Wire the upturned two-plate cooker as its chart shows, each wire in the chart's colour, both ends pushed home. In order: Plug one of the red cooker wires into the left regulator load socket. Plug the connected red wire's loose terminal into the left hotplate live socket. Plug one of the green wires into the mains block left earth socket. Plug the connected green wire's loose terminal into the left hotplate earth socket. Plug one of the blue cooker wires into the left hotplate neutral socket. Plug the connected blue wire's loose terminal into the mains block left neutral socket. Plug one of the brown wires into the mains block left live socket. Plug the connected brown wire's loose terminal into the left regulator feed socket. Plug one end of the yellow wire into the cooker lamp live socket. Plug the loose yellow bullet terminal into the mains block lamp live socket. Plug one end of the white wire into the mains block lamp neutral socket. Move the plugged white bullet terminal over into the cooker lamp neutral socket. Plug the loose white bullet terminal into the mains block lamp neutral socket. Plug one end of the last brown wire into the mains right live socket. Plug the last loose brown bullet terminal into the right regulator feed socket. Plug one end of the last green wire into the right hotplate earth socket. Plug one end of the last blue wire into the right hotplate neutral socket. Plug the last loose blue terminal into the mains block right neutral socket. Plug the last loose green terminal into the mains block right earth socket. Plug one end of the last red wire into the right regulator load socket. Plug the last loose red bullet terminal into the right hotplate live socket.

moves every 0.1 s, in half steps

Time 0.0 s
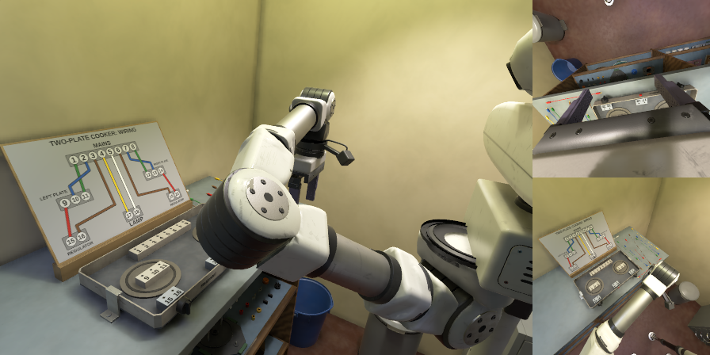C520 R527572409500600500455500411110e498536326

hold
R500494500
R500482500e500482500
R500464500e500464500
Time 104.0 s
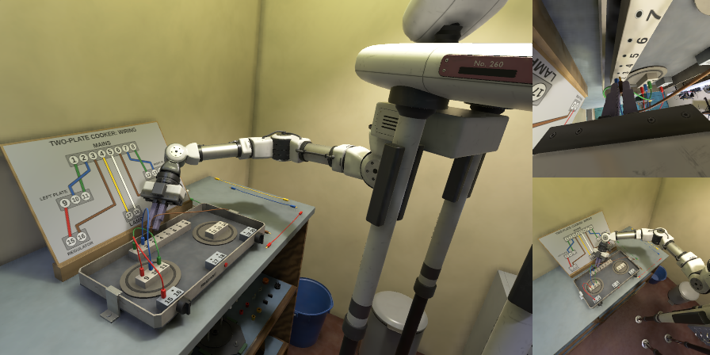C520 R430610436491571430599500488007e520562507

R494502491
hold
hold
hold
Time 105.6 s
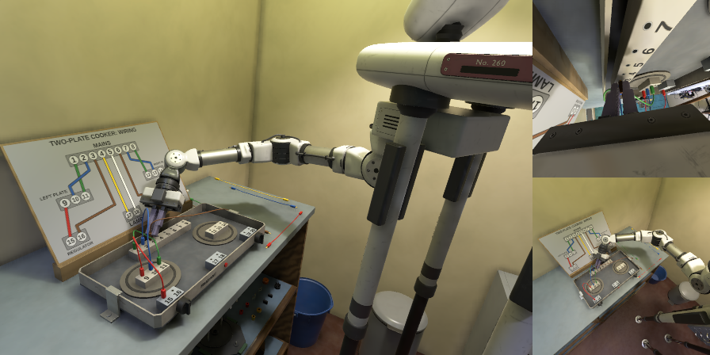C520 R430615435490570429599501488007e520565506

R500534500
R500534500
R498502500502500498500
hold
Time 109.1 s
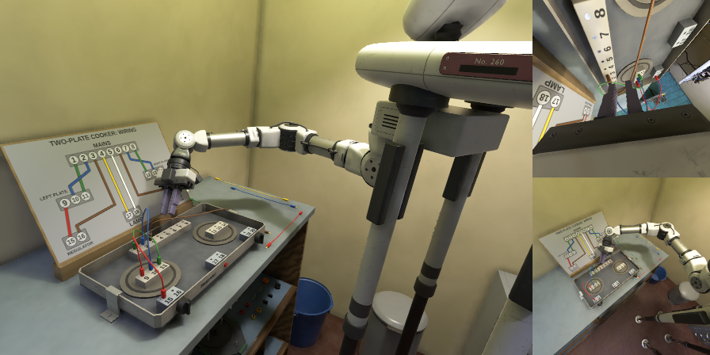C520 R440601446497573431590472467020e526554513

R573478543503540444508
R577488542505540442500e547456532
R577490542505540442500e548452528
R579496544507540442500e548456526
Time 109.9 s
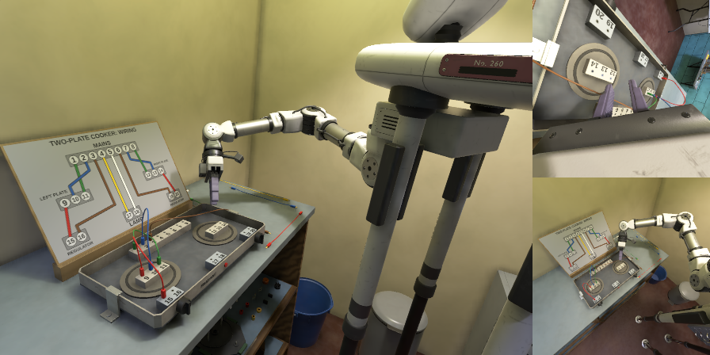C520 R469599462516575435523433429027e545540525

R577500544515540446503e548480517
R577504544517540446500e551494520
R577510544517542444500
R575516543519542445500e540488512
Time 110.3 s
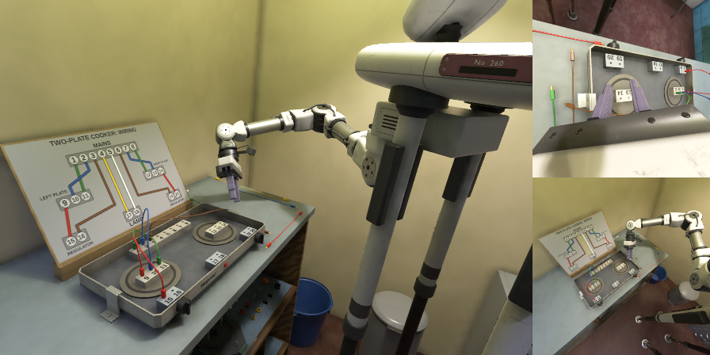C520 R487600472526574438471445422030e555538529

R572524541521542445500e538494512
R568534538523540445500e529494508
R564544535523540445500e520490504
R555552531524538450500e512496502
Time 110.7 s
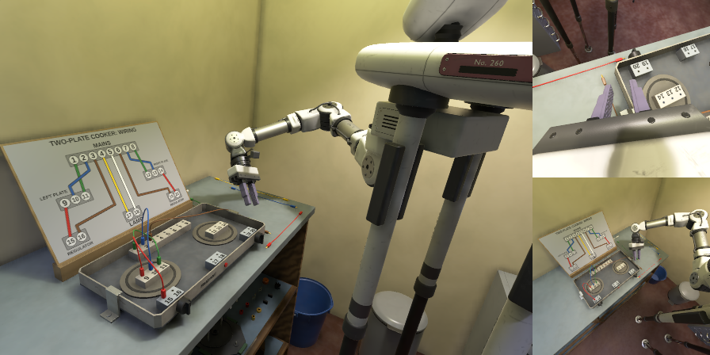C520 R500607479537572441434475429030e562536531

R548556526523534456500e509518506
R537554518519526467500
R529550508513518476500
R519548498509508487500
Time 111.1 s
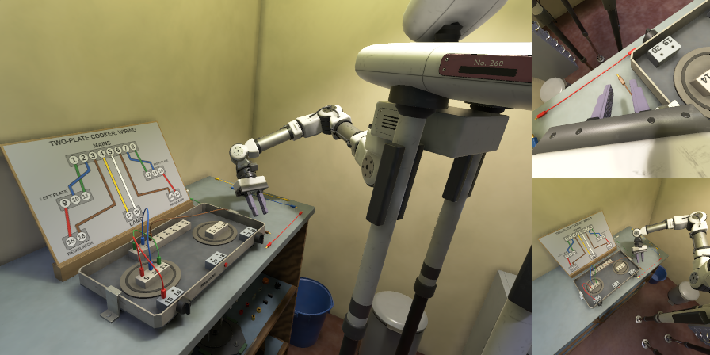C520 R507617482542570442420499440030e563539532

R512542492503504494500
R505524495
R500508498500500500500
hold
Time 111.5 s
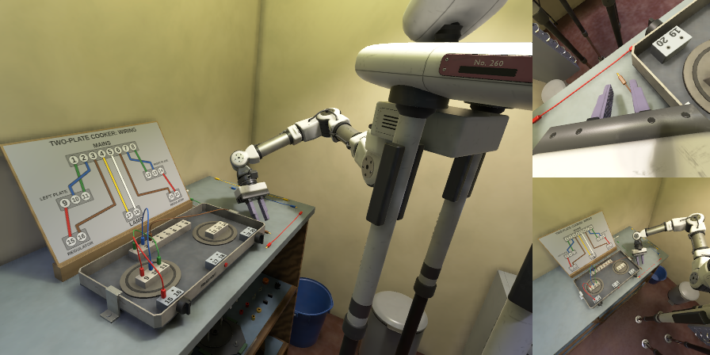C520 R508622481543570443420500440030e562542532

hold
R503508494504494503500
R508516489507486507497
R512524482510482510500
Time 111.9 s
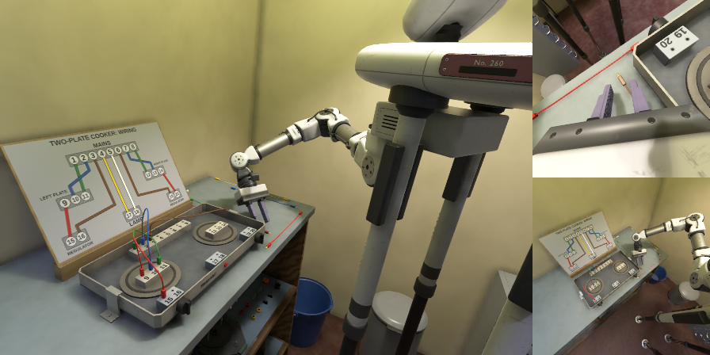C520 R509624480544573447423500436030e562541532

R512526478511482508500e487492495
R512524482e487494495
R511518488502496502500
R505510495
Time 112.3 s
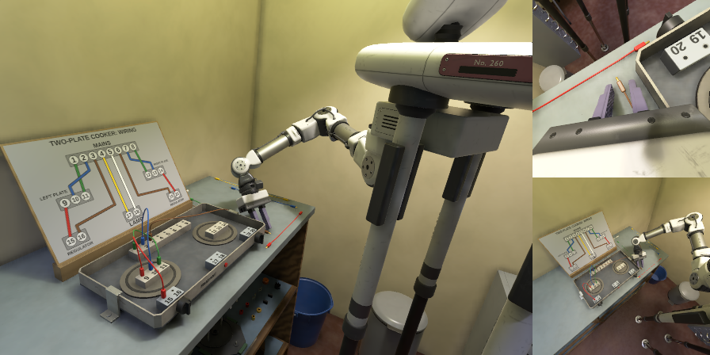C520 R511628477545576453428500431027e559540531

hold
hold
R500502500500500500473
hold
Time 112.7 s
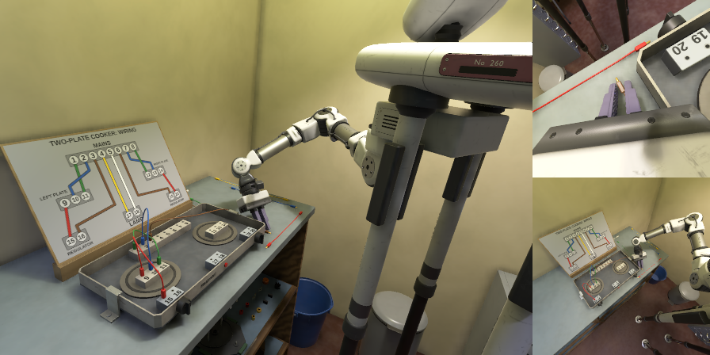C520 R511628477544576453428500431008e560541531

hold
hold
hold
hold
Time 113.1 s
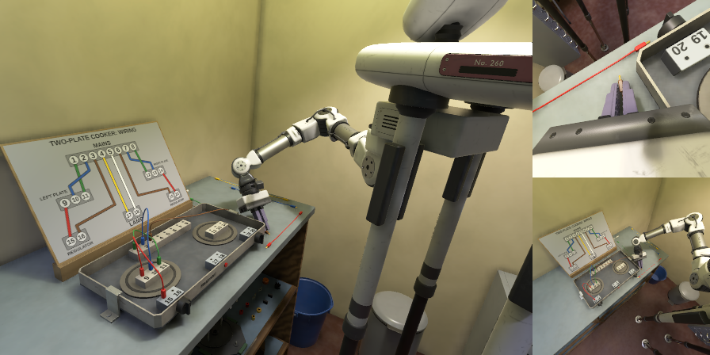C520 R511628477545576453428500431007e560541531

hold
hold
hold
hold
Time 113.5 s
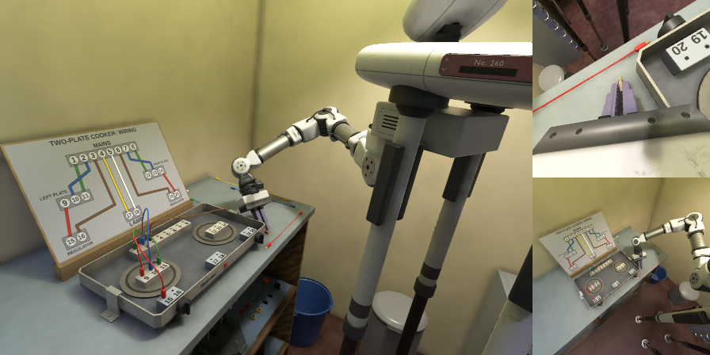C520 R511628477545576453428500431007e560541531

hold
hold
R500498498
R500478500
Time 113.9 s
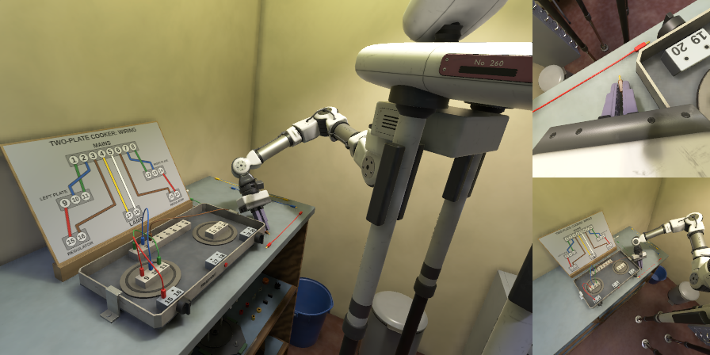C520 R511628477545576453428500431007e560541531

R498456500501498504500
R495440495500496510500e519458498
R492434486499496516500
R487426475499492524500
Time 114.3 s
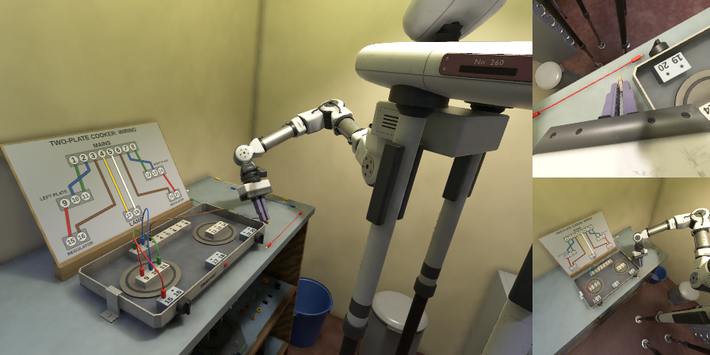C520 R510616475539580454429494429007e563534531

R480420466500490533500e542482504
R472414456502486541500e540484504
R468414447501484545500e531476498
R460422433503482547500e512466492
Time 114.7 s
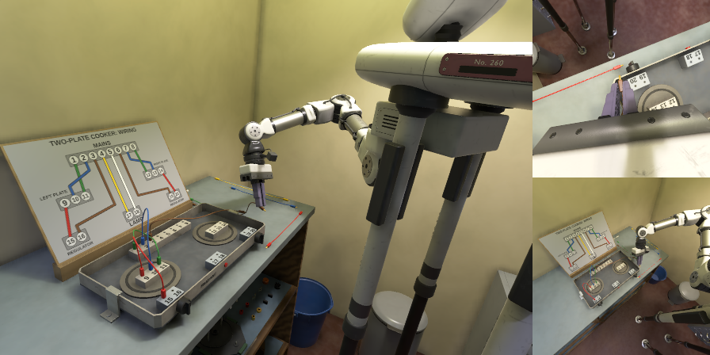C520 R505599466520589459442477422007e571528531

R454440422505482548500e494492497
R448458412507480548500e472510499
R447474408507480548500e457502492
R443486405509480547500e441482480
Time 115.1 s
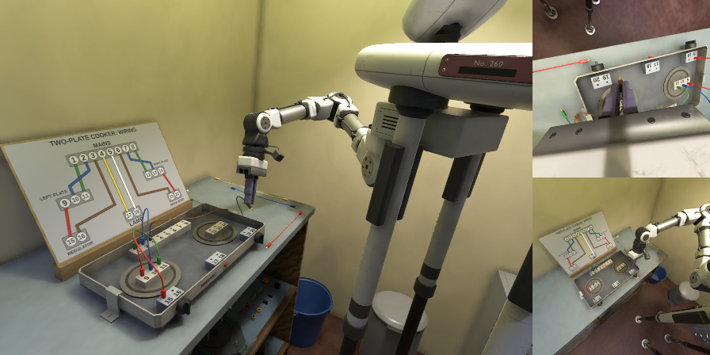C520 R496592451498593463460466415007e566527529

R444494403510482545500e429488476
R442498401512482543500e414500471
R442500401514482543500e405512465
R442502401516482542500e398512458
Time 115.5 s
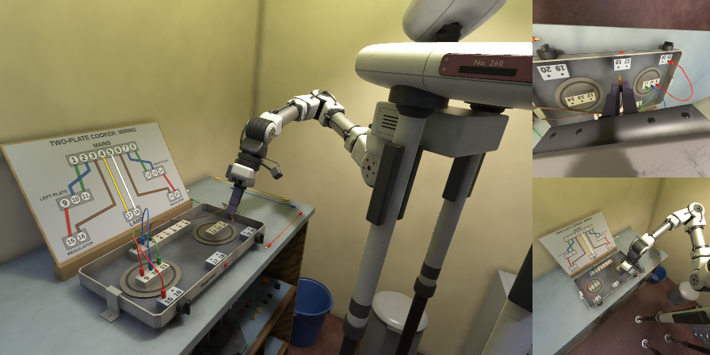C520 R483591429471591470485465408007e550526523

R442502401516484542500e399494442
R442504401518484542500e395500433
R442508403520484543500e395512424
R441516405522484543500e395518412
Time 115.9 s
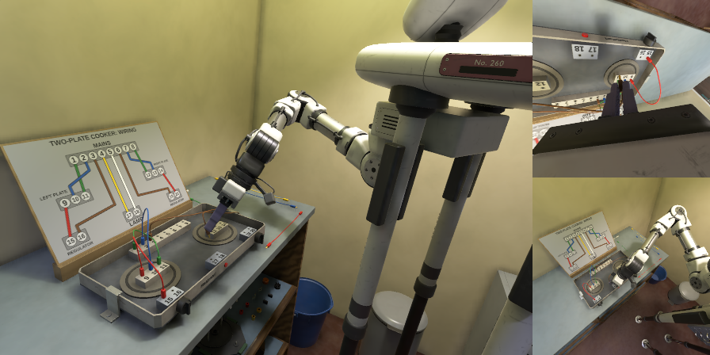C520 R472592409449583476505475403007e529527510

R442524409524486541500e403508403
R448536414525486540500e411512395
R452550423523488537500e421522395
R461556441520490532500
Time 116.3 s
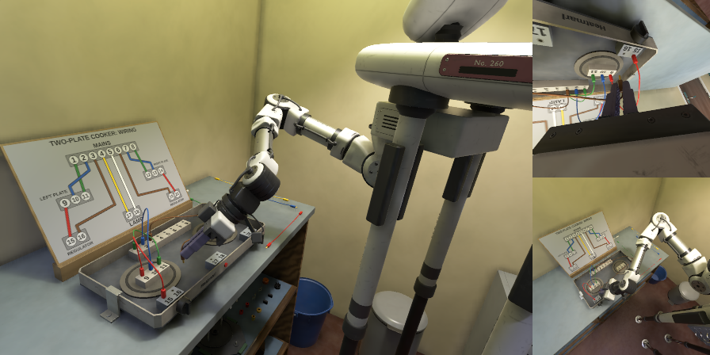C520 R462599392431570482518494402007e511530491

R472554456515492525500
R484554478511496514500
R493550493e482530476
R498532500502500502500e492516488
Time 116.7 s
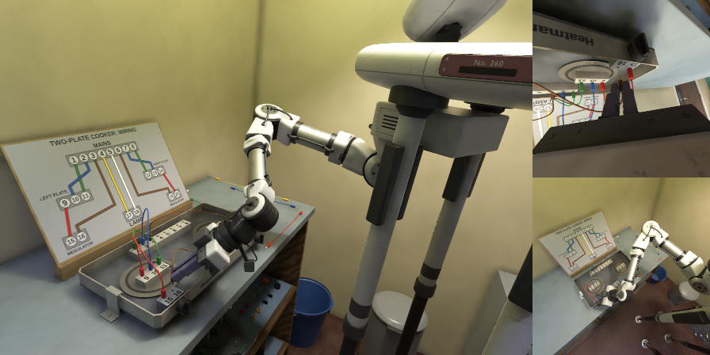C520 R459609388425564485521502402007e504537481

R500514500
hold
hold
hold
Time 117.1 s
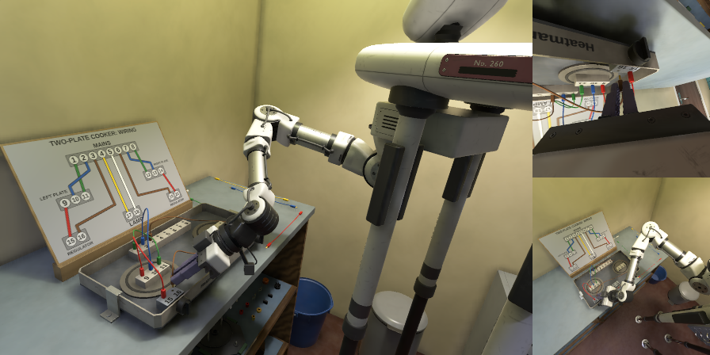C520 R459610388425564485521502402007e504538480

hold
hold
hold
hold
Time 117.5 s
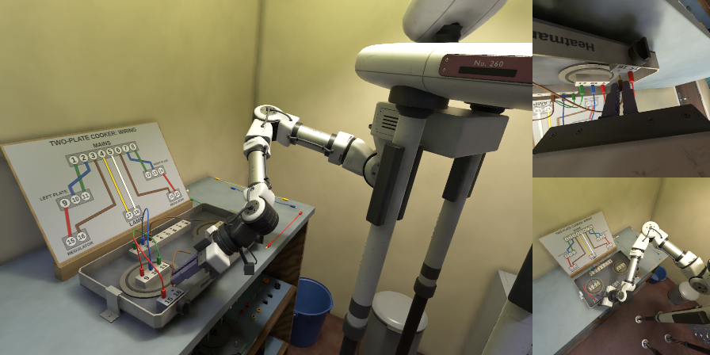C520 R459610388425564485521502402007e504538480

hold
R500504500
R498510500
R498514502
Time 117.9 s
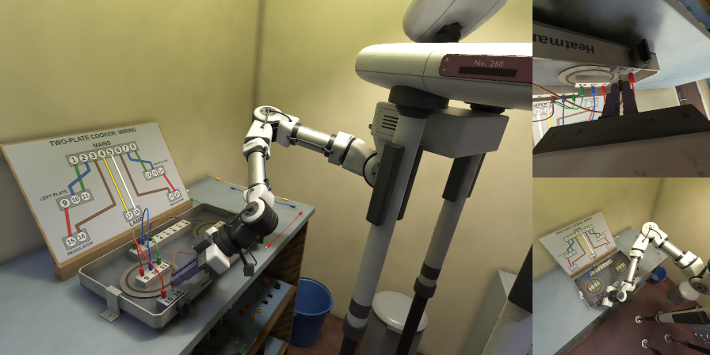C520 R459611388425564485521502402007e504538480

R498512502
R500512500
R500512500
R500514502
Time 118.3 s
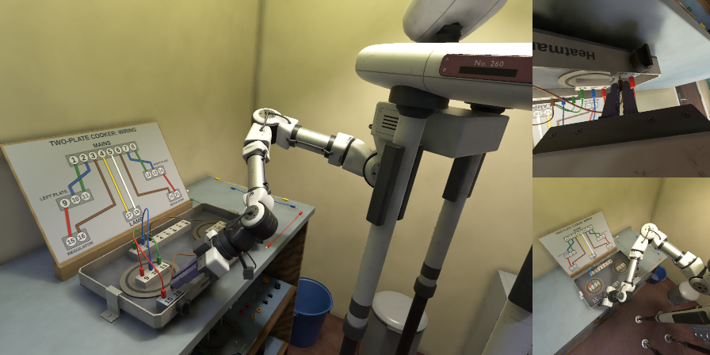C520 R459613388424564485521502402007e503540480

R500516502
R500520502
R500524502e497506495
R500526502
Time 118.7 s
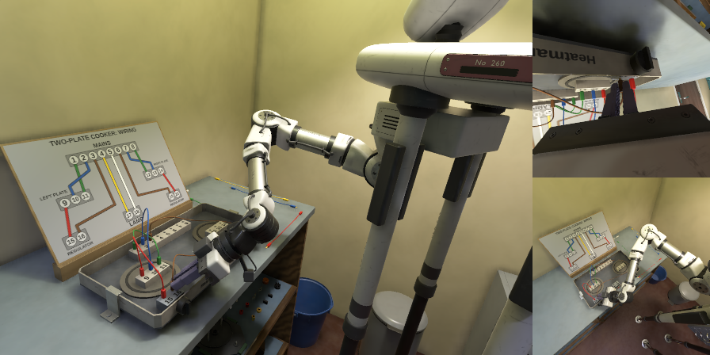C520 R459614388423562484521501402007e503542480

R500530502
R500528502
R500532502
R500502502501500494500
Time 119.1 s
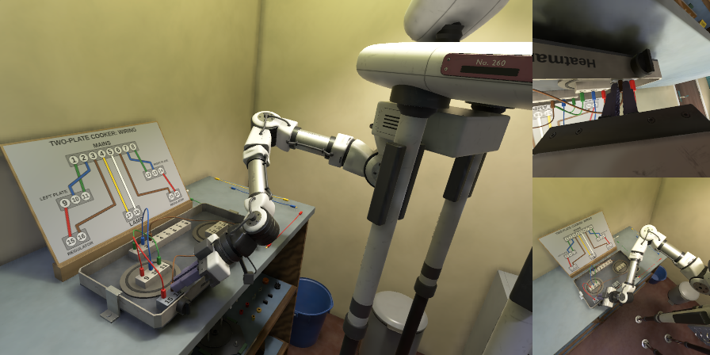C520 R459615388422561484521502402007e503543479

hold
hold
R500502500
hold
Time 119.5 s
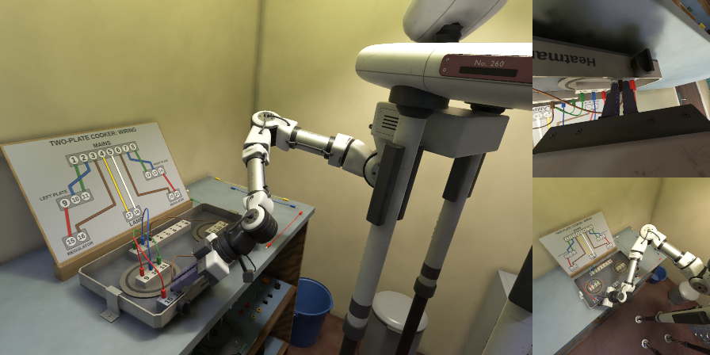C520 R458615388424563484521501402007e503542480

hold
R500500502503500496500
R500498502
hold
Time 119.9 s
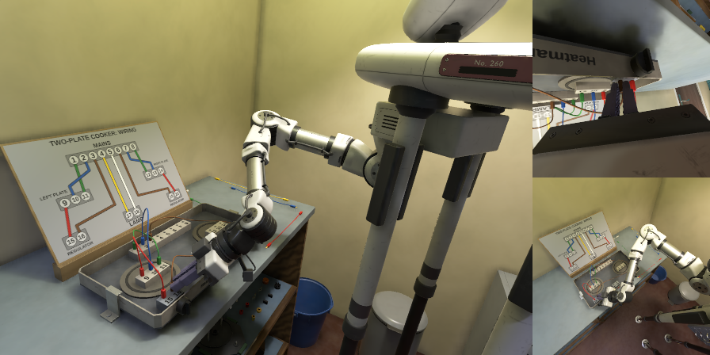C520 R458614388425565485522502402007e503542480

hold
R502492502
R502488502
R502482502
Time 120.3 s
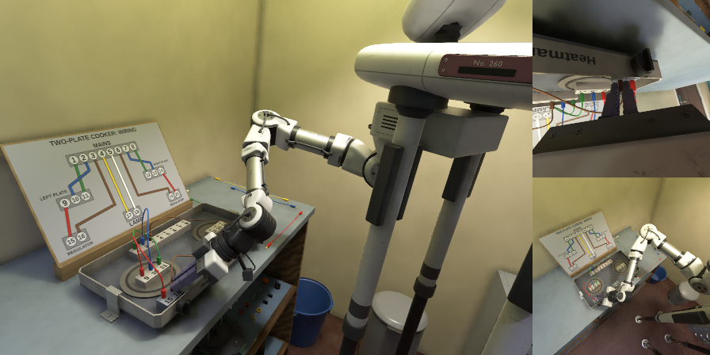C520 R458614388426566485522502402007e503541480

R502476502e503480496
R502468500499502504500
R502464500
hold
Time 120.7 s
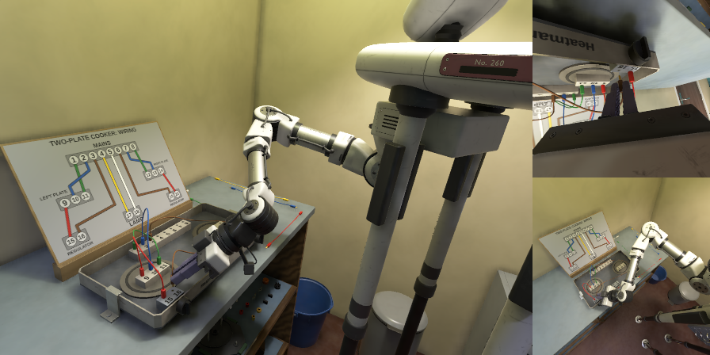C520 R459609388425564485521502402007e504538480

hold
hold
R500500500
hold
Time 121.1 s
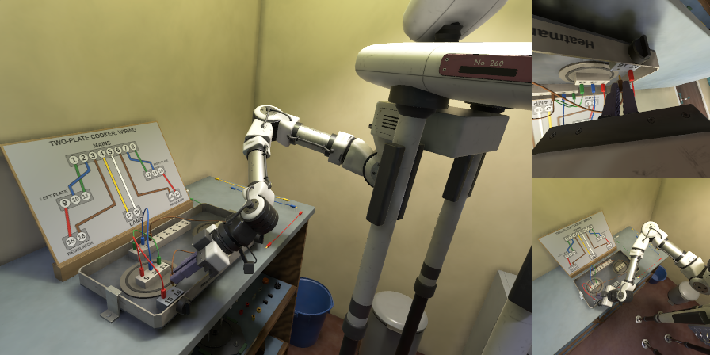C520 R459609388425564485521502402007e504538480

R500488502
R502466502
R505444507e515460509
R508432512e521448516
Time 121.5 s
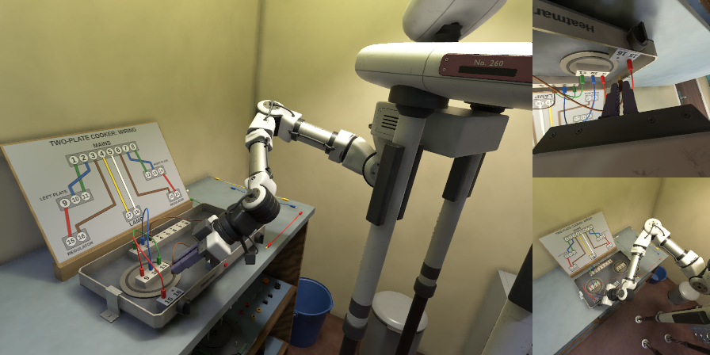C520 R459603389425564485521502402007e505534482

R510426522498500498500e531448530
R512426533e535474550
R517420548497502495500e544486566
R521412559495502493500e554498580
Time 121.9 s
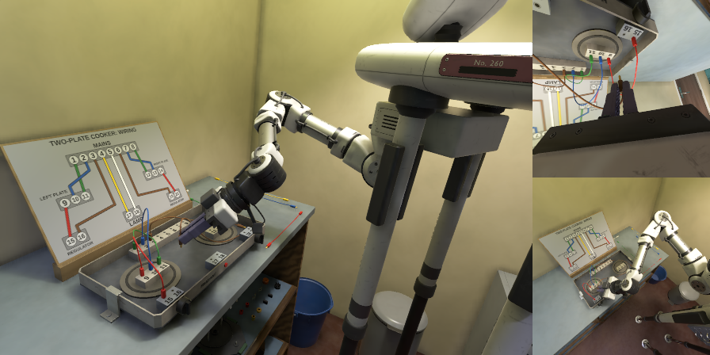C520 R462586396427566485520500402007e512527491

R525404570495504493500e563500586
R528404577495504493500
R529408581495504493500
R532412586495504493500
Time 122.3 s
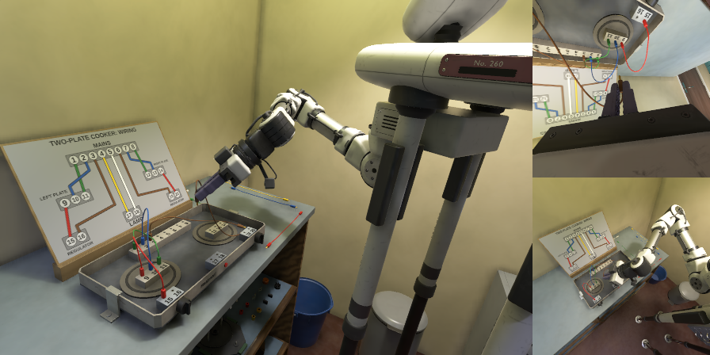C520 R468568412430569484518495402007e526526507

R533420590495504493500
R536426595495504493500e599500568
R538430599495504493500e602506563
R539434601495506493500
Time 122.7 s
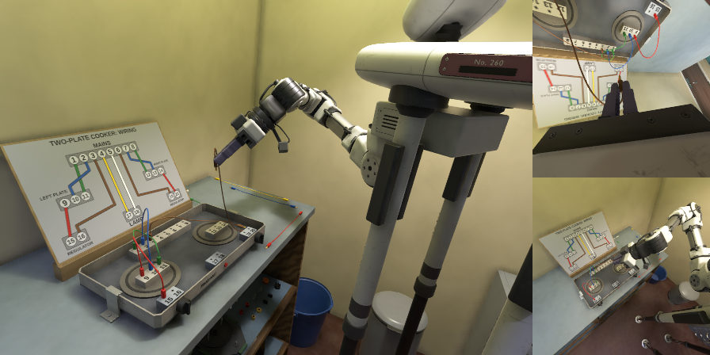C520 R475553431433572483515491402007e546525521

R539438603495506493500
R536442607493506493500
R529446612493506495500
R522452614495506495500
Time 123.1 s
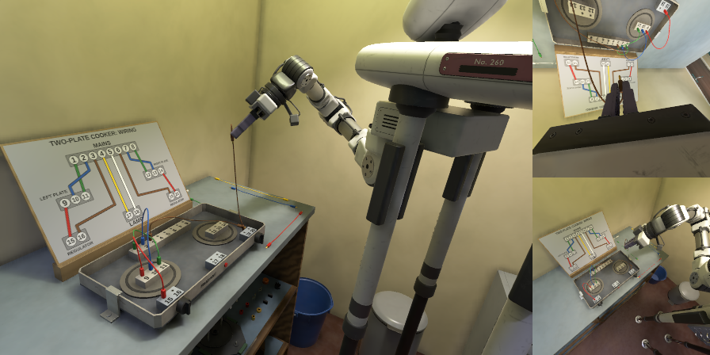C520 R482543449435574483511487401007e564532531

R513460619495506495500e575538523
R504468623495508495500
R496476626494508497500
R488482626494508497500
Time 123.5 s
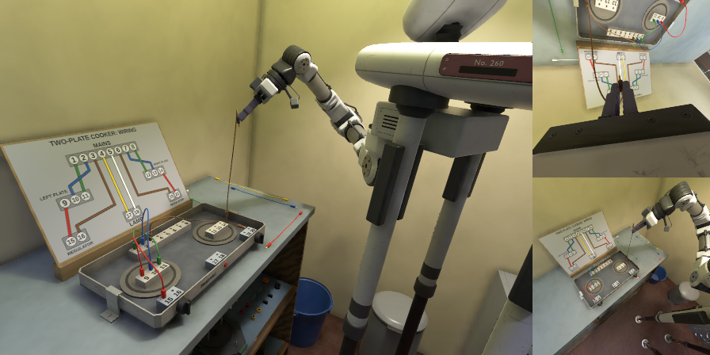C520 R483535476436575483506483402007e577540534

R480490624494508497500e529534508
R474498623494508497500e522524504
R470504622494508499500e512522502
R466508622494508497500e502522502
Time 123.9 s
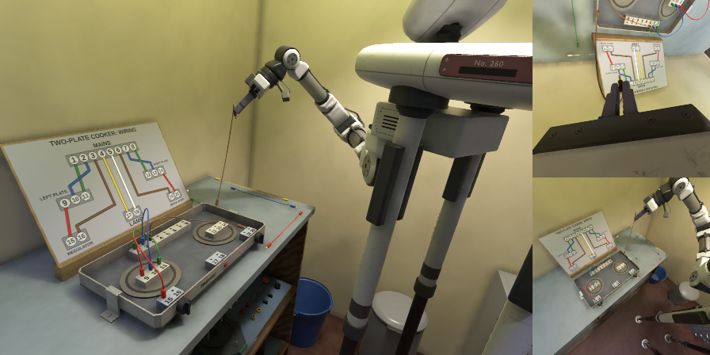C520 R478535500437575482501478402007e581546535

R460516621494508497500e492512500
R455522615495508495500
R451530613495508495500
R446534608495508493500
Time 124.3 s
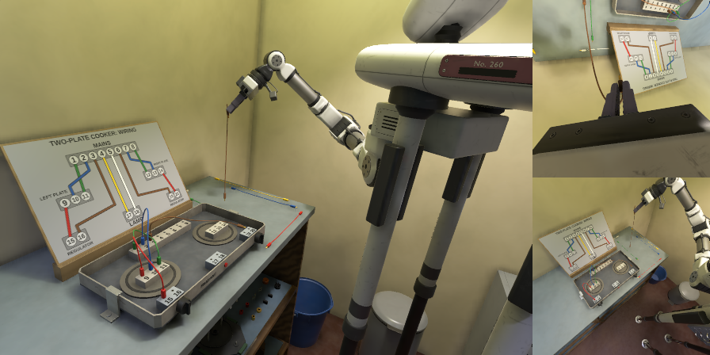C520 R469539523439577482496474404007e578548535

R447546602496508489500e452502495
R453558595495508485500e454492493
R471570576494508478500
R497580548493508472500e476490495
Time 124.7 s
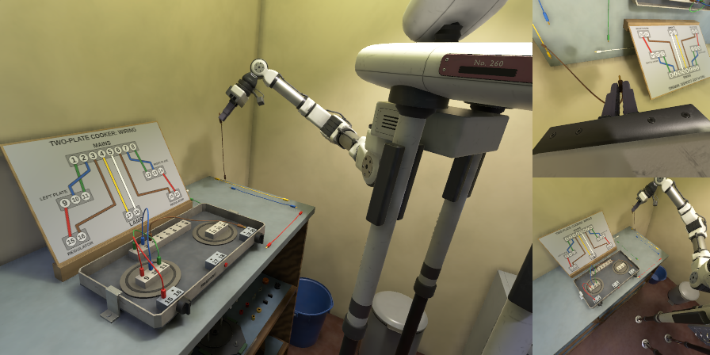C520 R461551541448583481488470405007e569548534

R521584516492506466500e490492498
R538582493493506464500
R549578479495504462500
R552576472495504462500
